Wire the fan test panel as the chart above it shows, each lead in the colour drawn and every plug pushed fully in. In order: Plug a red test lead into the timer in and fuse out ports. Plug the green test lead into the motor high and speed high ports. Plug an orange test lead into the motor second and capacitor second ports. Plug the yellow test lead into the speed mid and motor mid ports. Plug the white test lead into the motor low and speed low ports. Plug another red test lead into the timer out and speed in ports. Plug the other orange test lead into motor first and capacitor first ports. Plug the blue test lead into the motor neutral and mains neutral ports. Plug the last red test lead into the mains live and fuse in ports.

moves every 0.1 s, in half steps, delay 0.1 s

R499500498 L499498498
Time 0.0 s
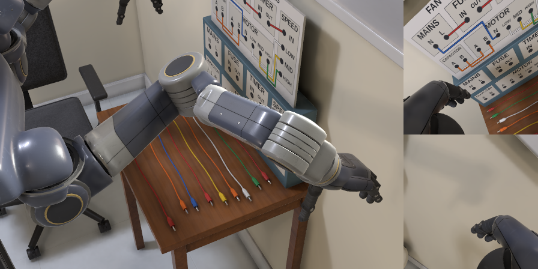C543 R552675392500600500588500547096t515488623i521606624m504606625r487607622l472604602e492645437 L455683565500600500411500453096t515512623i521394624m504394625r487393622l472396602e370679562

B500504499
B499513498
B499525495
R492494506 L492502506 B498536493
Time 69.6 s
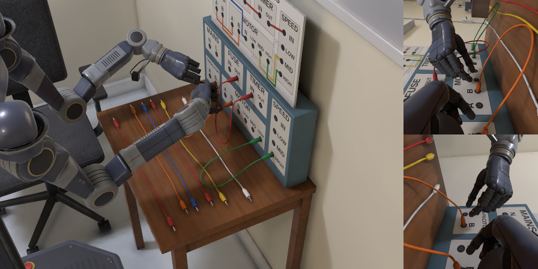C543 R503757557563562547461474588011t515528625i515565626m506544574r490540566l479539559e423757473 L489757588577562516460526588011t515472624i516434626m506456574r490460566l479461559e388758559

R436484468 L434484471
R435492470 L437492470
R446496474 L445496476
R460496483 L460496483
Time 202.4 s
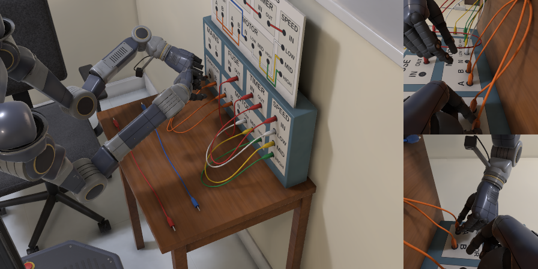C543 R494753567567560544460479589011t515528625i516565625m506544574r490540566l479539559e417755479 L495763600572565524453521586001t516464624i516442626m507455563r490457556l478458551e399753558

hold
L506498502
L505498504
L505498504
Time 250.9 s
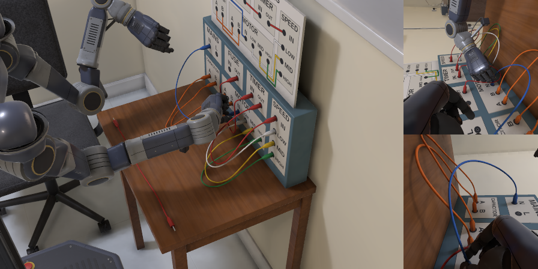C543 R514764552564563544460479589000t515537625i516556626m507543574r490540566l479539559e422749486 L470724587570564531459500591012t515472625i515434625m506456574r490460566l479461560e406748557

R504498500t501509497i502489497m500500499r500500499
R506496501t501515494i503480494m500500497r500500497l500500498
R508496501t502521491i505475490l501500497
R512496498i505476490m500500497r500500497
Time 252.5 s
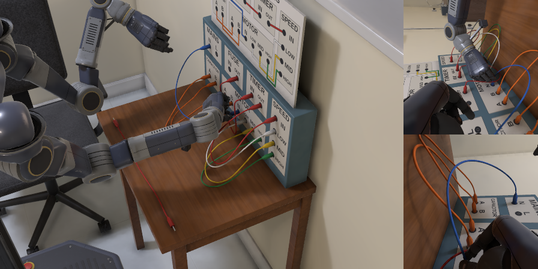C543 R515764552562565544458480589000t517539625i516554626m507544563r490542557l478541551e425747487 L469724587570564531459500591012t515472625i515434625m506456574r490460566l479461560e406748557

hold
hold
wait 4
R519496497t500520492i504479491m500500501
R511498496t498508496i501492496m500499505r500500503l501498502
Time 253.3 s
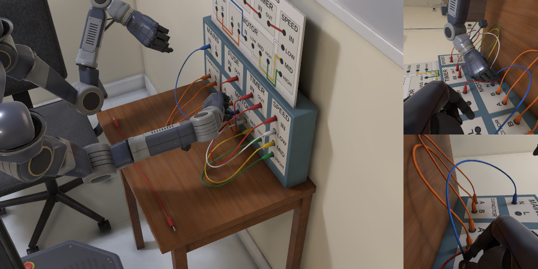C543 R515764552562565544458480589000t518538625i516554626m507544563r490542557l478541551e425747487 L469724587570564531459500591012t515472625i515434625m506456574r490460566l479461560e406748557

R501492494t498495499i499510500m500499506r500498508l501498506
R488480486t498490500i499511499m500498508l500499505
R471464477t498489500i499512499m500500504r500500504l500499503e476510496 L495496496500498500500
R452458470501502498500t499493501i499506500r500500502l500500502e464516493 L492494494500494500500
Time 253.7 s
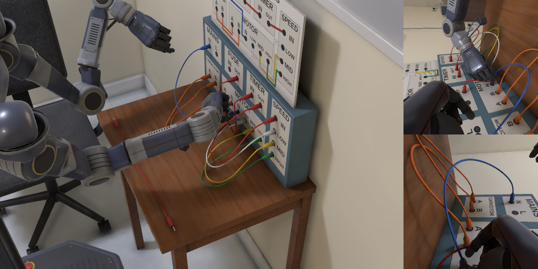C543 R513762550564563543460479589005t516532624i515562625m507543571r490540564l478540556e423749486 L470724588570565531459500591012t515472625i515434625m506456574r490460566l479461560e406748557

R434466465500506500500t500498500i500502500m499500502r500500502 L486494492500486500500
R419480461499510502500m499500502l500500502 L485492489500476500500
R411488459499512502500i500499500m500500502 L484492487498470499500
R407492458499512502500m500501502e432540431 L482492486497468501500
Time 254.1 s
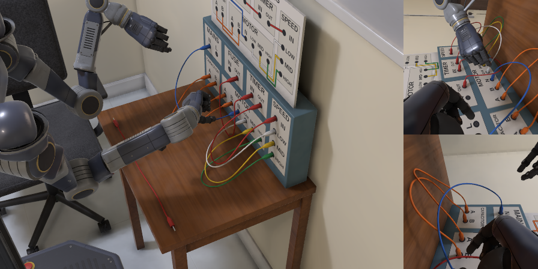C543 R496755541567563539466480592012t515528624i515566625m506543573r490540566l478539559e408758477 L467723586564565542444501583012t515472625i515434625m506456574r490460566l479461560e404750553

R408494456498512504500l501500501 L480496485497466501500
R416496453497514503500 L479500484497464501500
R440500443497512501500 L472514479497464501500
R462506436499512502500 L467528475499464502500
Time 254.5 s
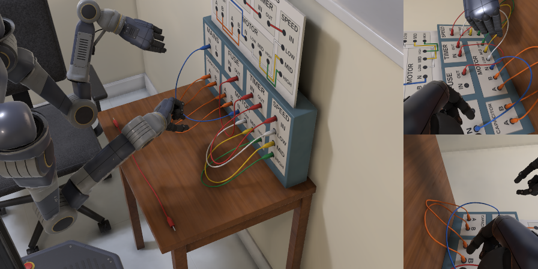C543 R478754530569565531475481595012t515528624i515566625m506544574r490540566l479539559e398765455 L461724583550567556424502565012t515472625i515434625m506456574r490460566l479461560e399755547

R479512432499514502500 L465540474499464502500
R489512430499516502500 L463544475497464501500
R491512431497522503500 L461546474497464501500
R491512431497526503500 L460546476497464501500
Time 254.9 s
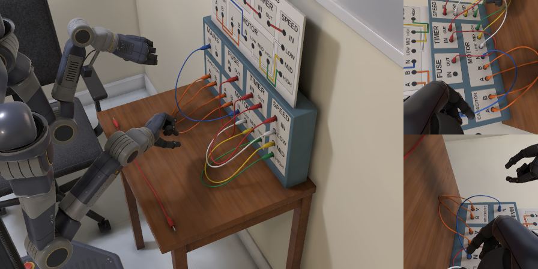C543 R475757515572566521488482598012t515528624i515566625m506544574r490540566l479539559e400765430 L453733578532568566409502542012t515472625i515434625m506456574r490460566l479461560e383763539

R492512433497530503500 L462546477497464501500
R491512435496534505500 L464546478497466501500
R493510440496536505500 L466542479500468500500
R493510445496536505500 L467538481500468500500
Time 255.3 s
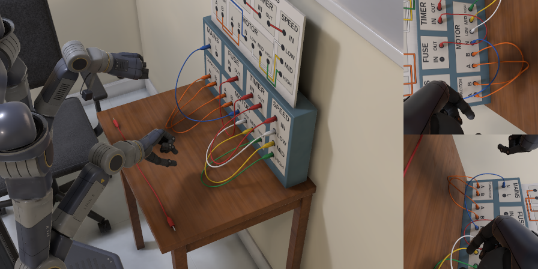C543 R474759499573569501513484598012t515528624i515566625m506544574r490540566l479539559e399760414 L444743573513569571401502517012t515472625i515434625m506456574r490460566l479461560e365766538

R494510449496536505500 L469536482497470501500
R495508452496538505500 L472534484497474501500
R496508455496538505500 L474532484497476501500
R495508456496536505500e502502505 L473530486497476501500
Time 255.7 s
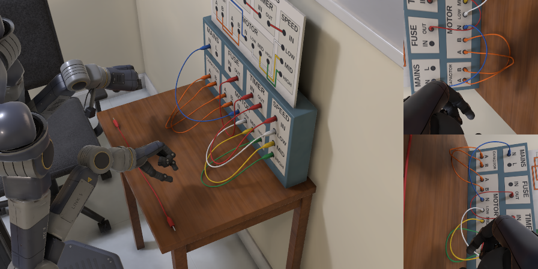C543 R473761489568571482537487592012t515528624i515566625m506544574r490540566l479539559e397759412 L438750570500570571400502498012t515472625i515434625m506456574r490460566l479461560e358766539

R496506459496536505500e506504511 L475530487499476502500
R495506461494536504500 L478528486499478502500
R496506463494536504500 L477526488498478499500
R498506464496536505500 L477526488498480499500
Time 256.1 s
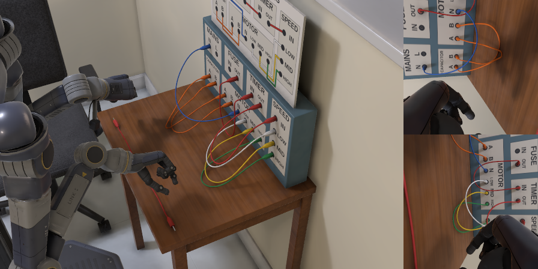C543 R472763478557572460564492577012t515528624i515566625m506544574r490540566l479539559e397761415 L432758567486571569402501479012t515472625i515434625m506456574r490460566l479461560e354766540

R498506464496536505500 L477526488499480502500
R498506464494536504500 L479524489499480502500
R497506466494536504500 L481522489497482501500
R497506471496534505500 L481522489497484501500
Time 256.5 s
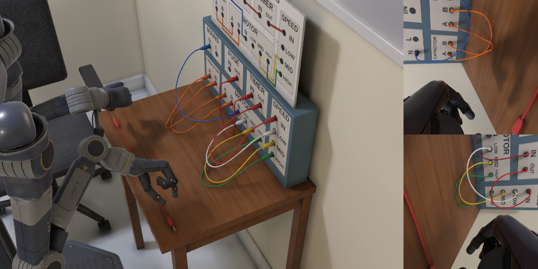C543 R471765470541572444583497556012t515528624i515566625m506544574r490540566l479539559e398763422 L427763564476572565406500465012t515472625i515434625m506456574r490460566l479461560e353766541

R498504475496526505500 L484516491500486500500
R497502481497518503500 L489512495500490500500
hold
R499500497500502500500
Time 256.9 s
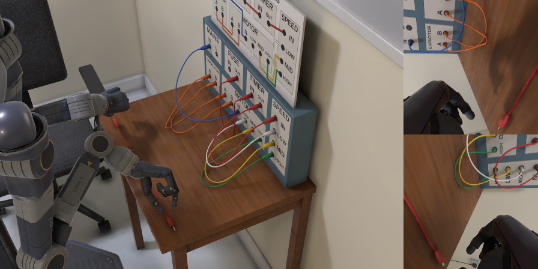C543 R471766466531572438590500544012t515528624i515566625m506544574r490540566l479539559e398764427 L425766563471572563409500458012t515472625i515434625m506456574r490460566l479461560e352765542

R498500499
L498500499
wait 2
L498500499
R499500502
hold
R498500499 L500500500
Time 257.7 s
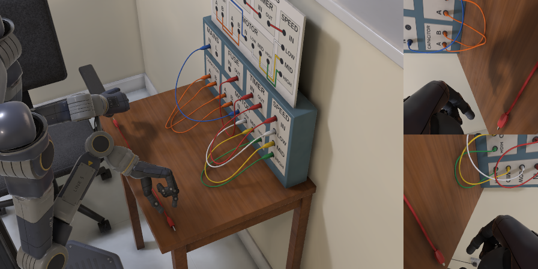C543 R471766466530572438590500544012t515528624i515566625m506544574r490540566l479539559e398764427 L425766563471572563409500458012t515472625i515434625m506456574r490460566l479461560e352765542

hold
hold
R499520497494502498500 L497520497506500502500
R501542494487504494500 L496542494513500506500
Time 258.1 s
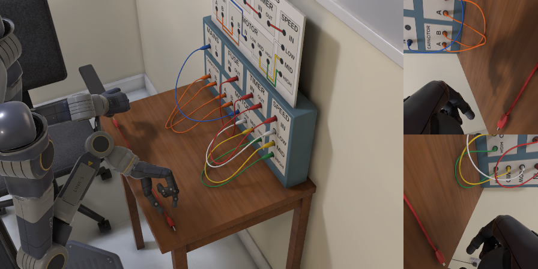C543 R471766466531572437590500544012t515528624i515566625m506544574r490540566l479539559e398764427 L425767563471571563409500458012t515472625i515434625m506456574r490460566l479461560e352765542

R503550493487504494500 L496548494513502506500
R502548496492502494500 L497544497509502504500
R499540497495502496500 L498538499506500502500
R498530499 L498530499
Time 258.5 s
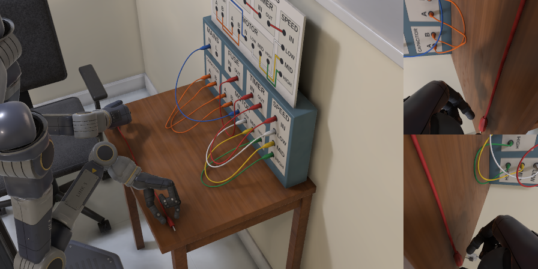C543 R472778464532564430591500541012t515528624i515566625m506544574r490540566l479539559e398763422 L425778562468564570409500458012t515472625i515434625m506456574r490460566l479461560e348765543

R498516499 L498516499
hold
Lt502496499i501502500
L498504499t502491498i501507499m500500498r500500498l500500498
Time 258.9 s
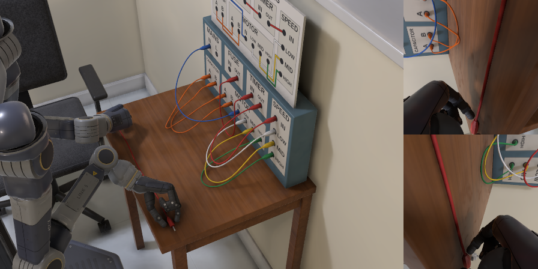C543 R472780464532564430591499541011t514529624i515566625m506544574r490540566l479539559e398763421 L425780562468564570409500458012t514472624i515434625m506456574r490460566l479461560e348765544

Rt501503500i500496500 Lt502486496i502512497m500500497r500500497l501500497
Rt501504500i501495500 L498502499t502487496i502513496m500500497r500500497
Ri501494500 Li502512497m500500497r500500497l501499497
R499502497t501504500i501493499 L496500498m500500497r500500497
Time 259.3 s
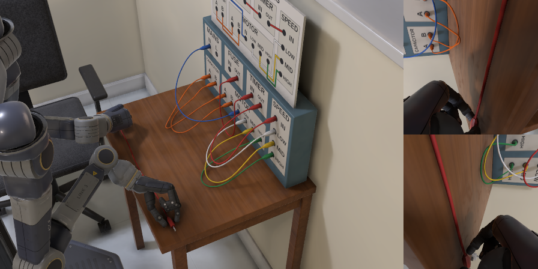C543 R472780464532564430591499541008t514531624i515565626m506544574r490540566l479539559e398763421 L425780562468564570409501458000t515462622i516438624m506456571r490460562l479460557e348765544

Rt501504500i501492499 Lt501494499m500500497r500500497l500500498
R499502497499500502500t501504500i501492499 Li502510497m500500497r500500497l500500498
Rt501504500i501493499 Lt501492498i502510497m500500497l500500498
Rt500504500i501492499 Lt501491498i502511497m500500497r500499498l500499498
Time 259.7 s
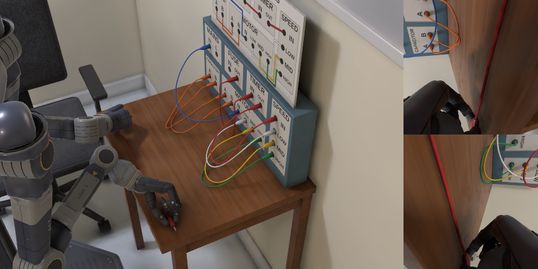C543 R472779464532564430591499541003t515535624i515561626m506544574r490540566l479539559e398763421 L425779562468564570409500458000t516462622i516439625m506456567r490460559l479460554e348765544

R496502498t501502499i501494498 Lm500500497r500499498l500499498
Rt501507497i502489496m500500498r500500498l500500499 Lt501491497
Rt502512495i503484494m500500497r500500497l500500497 Lt501490497i502512496m500499498r499499499
Rt502514495i503484494m500500497
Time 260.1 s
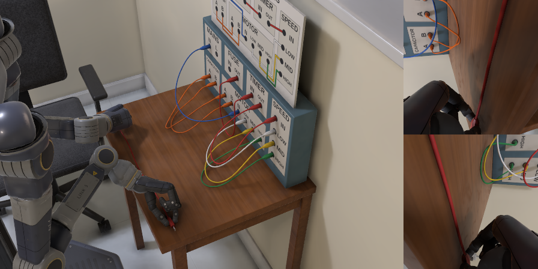C543 R472779464532564430591499541000t515536624i516559626m506544573r490540564l479539558e398763421 L425779562468564570409500458000t516462623i516439625m506456564r490459557l478459552e348765544

R498500499t501513496m500500497r500500497l501500497 L497500501
R498486499499498502500t501512496m500500497r500500497 L498488499i502513496r500498499l500499499
R496472500499496502500m500500497l501501498 L498472499500504500500
R494466504500490500500t501508498i501489497m500500497r500500497l500500498 L500464496500512500500t500494498i501508498
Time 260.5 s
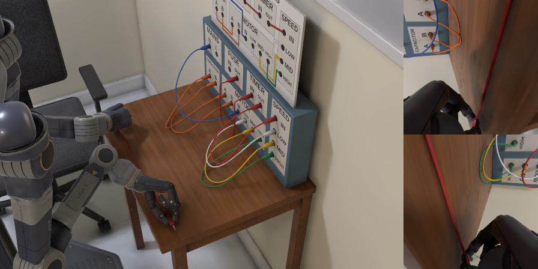C543 R472777464533564430591500542000t515536624i516559626m506544569r491540561l479539555e398763422 L425777562469564570409500459000t515462623i516440625m506455563r490457556l478458551e348765543

R492468508500482500500t501505499i501493498m500500497l500500498 L500468491500520500500t500497499i500504499
R491468507500476500500i501493498m500500497r499501498l500501498 L498470488500522500500m500500501r500500501l501501501
R491468507500476500500m500500497e505490469 L498470488500522500500r500501501
R493474506500480500500l500501499 L500474489500520500500i501505499m500500502r500501502
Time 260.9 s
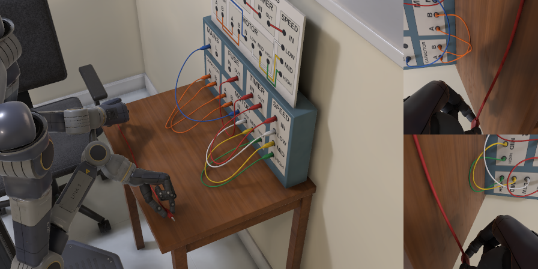C543 R470770466543564436583500556002t515535624i516558626m506544565r490541559l479541553e398761417 L426770560480564574403500474001t515463623i515439625m507455563r490457557l479459552e345764545

R495482507501486498500 L499480493500516500500
R497490503500492500500 L499490497
hold
hold
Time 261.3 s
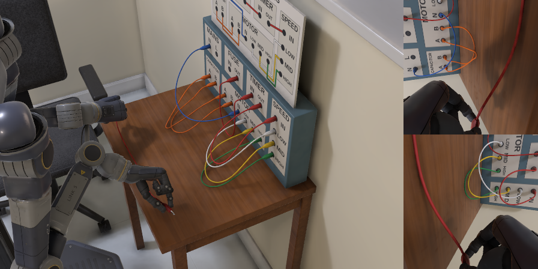C543 R470767467548564440578500562002t515535624i516558626m506544565r490541558l479541552e398760415 L426767559486564575402500481001t515463623i516439625m507455565r490458558l479459552e343764546

L498498499
R498498504503500499500 L500498500500502500500t501495499l500500501
R503490519504492500500 L509492504499508497500
R506480537504484500500 L520482509498516495500
R509472554507476499500 L531474513496524494500
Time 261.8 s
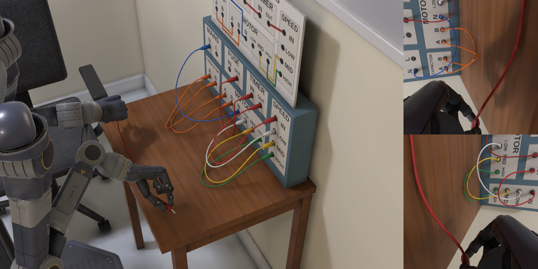C543 R471766470550565443576499565002t515535624i516558626m506544565r490541558l479541552e398761417 L428766560490565575401501486000t516463624i516439625m507455565r490458558l478459553e343763546

R514464569510470498500t501508498r500501499 L540470517495530491500t500494498i500507498
R514460574511468496500 L544468519493534491500i501507498
R514460574512466497500t501510497i501492497r500501499 L543466521493534491500t500492497i501509497m500500499r500500499l500500499
R516462574512466498500t501511496i501490496m500501499r500501499l500501499 L543464521494534489500t501491497i502510497r500499498l500499499
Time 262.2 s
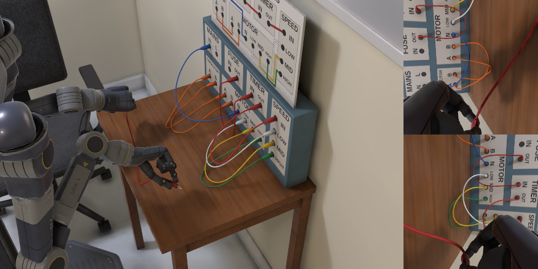C543 R474758486562568460559493580001t515535624i516558626m506544565r490542558l479541552e399764427 L438760564510568572401506508000t515462624i516439625m507455565r490458558l478459553e342764543

R516462574512466498500t502512496i502488496 L544464519494534489500t501489496i502511496
R516460574512466497500t502513495i502487495r500501499 L544466519494534489500t501488496i502513496m500500499l500499499
R518460573512466497500t502514495i503485495m500500499r500501499 L545466522496534489500t502486495i502514495
R518462575510466498500 L545466522496534489500
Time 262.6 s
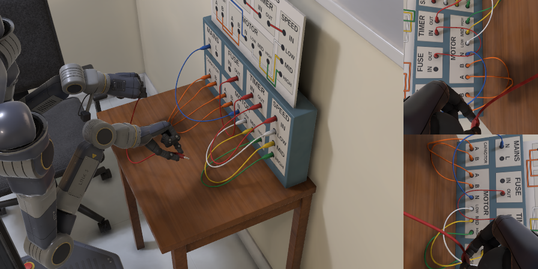C543 R478751501569569480540486591001t515536624i516558626m506545564r490543557l478542551e400766438 L448753567530570565405513530000t515462623i516440625m507455564r490457556l478458552e346765540

R518464573510466498500i502485495 L546466520493536491500
R518466573512466498500 L546466520493536491500
R520468574512466497500 L548466521494534489500e599496493
R522466575512466497500 L550468521494534489500e602488501
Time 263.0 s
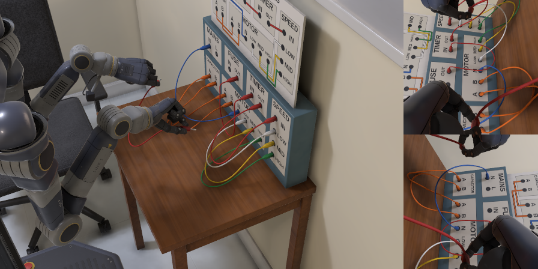C543 R483742521572569507512477597001t515536624i516558626m506545563r490543556l478542551e404764459 L460745573553569550419523555000t515462623i516440625m507455563r490457556l478458551e368766536

R522466575512466498500e530478572 L550468520495534491500
R522468575512466498500 L549468523495534491500
R523472578512466498500 L551468524493534491500
R528476577512466497500 L551468524493534491500
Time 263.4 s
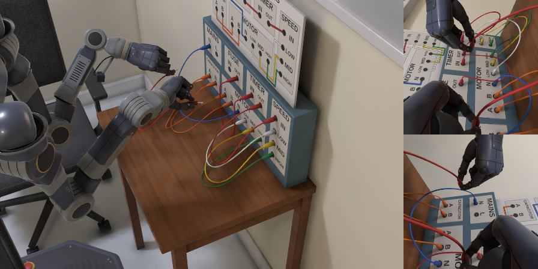C543 R488736537569567528490470595001t515536624i516558626m506545563r490543556l478542551e410760471 L471739577567567533435530570000t515462623i516440625m507455563r490457556l478458551e385762539

R530480576512468497500 L551468524495532491500t501489496i502511497
R533486569510472498500 L550474521497526492500t501487495i502513496
R536494559507480499500 L551482518497520492500t501489496i501511496
R537500545504488500500e532468531 L550494515497512497500t501490497i501510497m500499499
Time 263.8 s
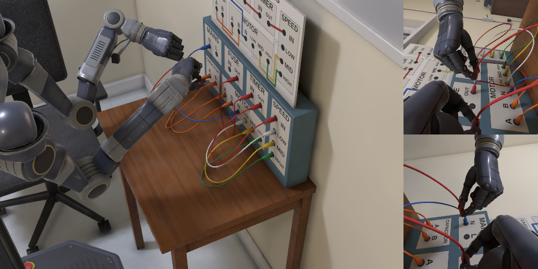C543 R496731557560562551466463586001t515536624i516558626m506545563r490543556l478542551e423751483 L484732582577562512458537583000t515462623i516439625m507455563r490457556l478458551e404751550

R538506534 L547502512t501495499i501506499
R536508527 L543506507501502498500m500500501l501501500
R531508520 L537506505501500498500i501506498r500500501l501501501
R518502510 L521502502
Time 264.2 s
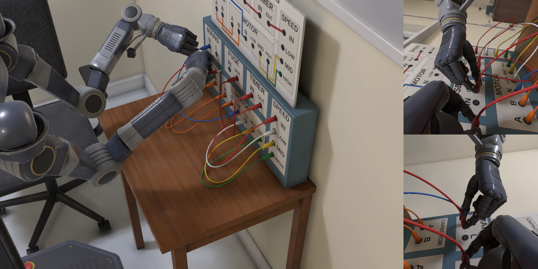C543 R504733565558562553463462585001t515536624i516558626m506545563r490543556l478542551e428746487 L495733585579561507462538584000t515462624i516439626m507455563r490457556l478458551e409747553

Rt501512496i502487495 L504500500m500500501
Rt501507498i502492497 Lr500501500
Rt501506498i501493498
Rm500500501r500499500
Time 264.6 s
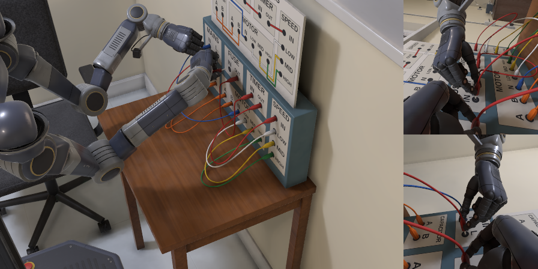C543 R506733566558561553463462585001t515536624i516559626m506545563r490543556l478542551e428746487 L497733585579561508462538584000t515463624i516439625m507455564r490458557l478459552e409746553

Rr500499501l500499501
Ri501493498
hold
hold
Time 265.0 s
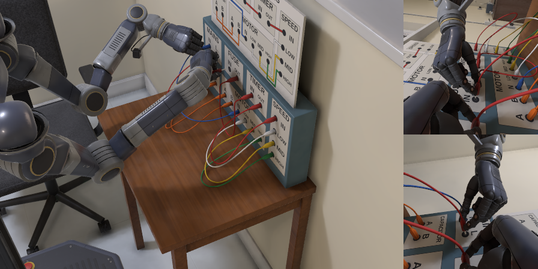C543 R506733566558561553463462585002t515535624i516559626m507545564r490542557l478541552e428746487 L497733585579561508462538584000t515463624i516439625m507455564r490458557l478459552e409747553

hold
hold
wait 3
R505500498499494502500 L501496503498500504500
R512500497499490502500 L506496507499498508500
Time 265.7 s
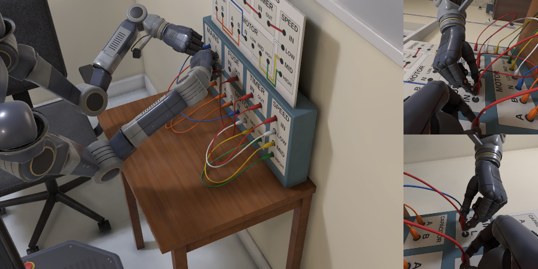C543 R506733566558562554462462584002t515535624i516559626m507545564r490542557l478541552e429745487 L497733585578562508461538584000t515463624i516439625m507455564r490458557l478459552e409746554

R515500496 L507498509
R512498498500498500500 L506498507499500502500
R507498499 L503498503
R503498497 L501498503
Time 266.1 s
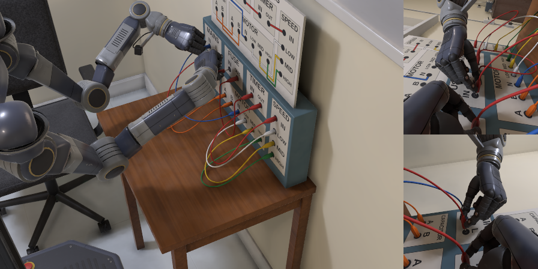C543 R509734566555562556459462583002t515535624i516559626m507545564r490542557l478541552e432743488 L498733588576565508459538583000t515463624i516439625m507455564r490458557l478459552e411744555

R503498499 L502498501
R502498501 L503498499
R502498501 L503498499
R502498501 L503498499
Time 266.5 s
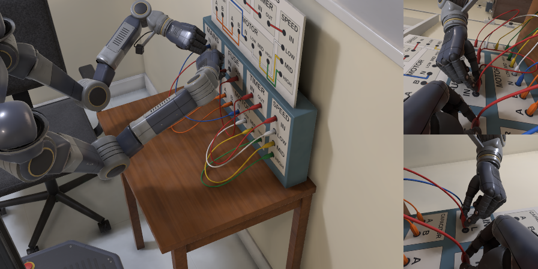C543 R510733566555562556459462583002t516536624i516559626m507545564r490542557l478541552e433743488 L499733588576565508460538583000t516463624i516439625m507455564r490458557l478459552e411744556

R502498501 L504498500
R504498500 L504498500
R504500500t499507498i501492497m500499501l501500500 L504498502t500493497
R505500498t499508498i501490497 L506500502t499491497i501507498r499499500
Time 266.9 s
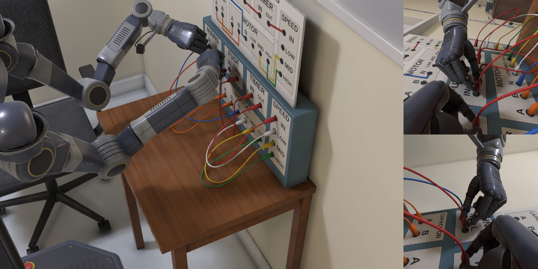C543 R510733567555562556459462583001t516536624i516559626m507545564r490542557l478541552e433742488 L500733588576565508460538583000t516463624i516439625m507455564r490458557l478459552e412743556

R506500501t499510497i502489496m500500499r500501499l501501499 Lt499490496i501509497m500500499r499499499l500500499
R508500501t499512497i502488496l500501499 L506500501t499489496i502511497
R508502501t499513496i502486495 L508502501t499488495i502512496
R509502500t499514495i502485495 L507502503t499487495i502514496
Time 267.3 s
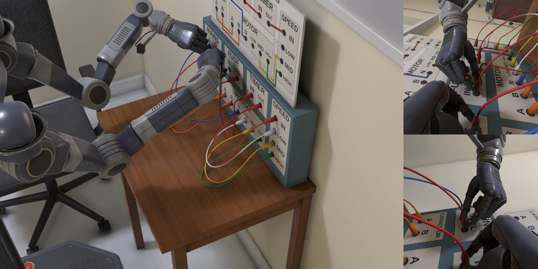C543 R510733567555562556459462583001t516536624i516558626m507545563r490543557l479542551e434742488 L500733588576565507460538583000t517461623i516439625m507455563r490457557l478459551e412743556

Rt500514495 Ll500499500
hold
hold
hold
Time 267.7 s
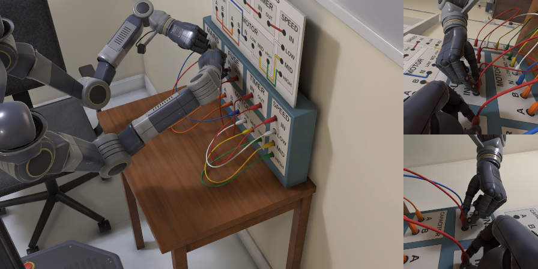C543 R511733567555562556459462583000t516536624i516558626m507545563r490543557l478542551e434741488 L500733588576565507460538584000t517461623i516439626m507455563r489457556l478458551e412743556

hold
hold
R504502500t500516494i503482493 L507500505t499485495i503517494
R506502501t501518493i504480492 L508502506t499484494i503519493
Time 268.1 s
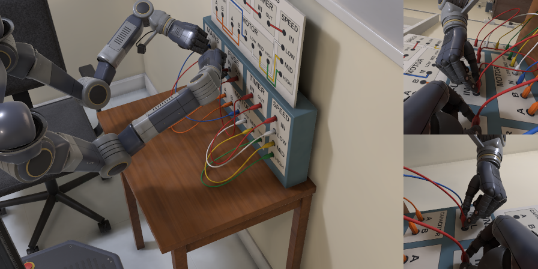C543 R511733567555562556459462583000t516536624i516558626m507545563r490543557l478542551e434741488 L500733588576565507460538584000t517461623i516439626m507455563r489457556l478458551e412742557

R509502500 L510502507t499483493r500500499
R511502500r500500499 L509502504
R510502502 L512502503
R511502505 L514500504
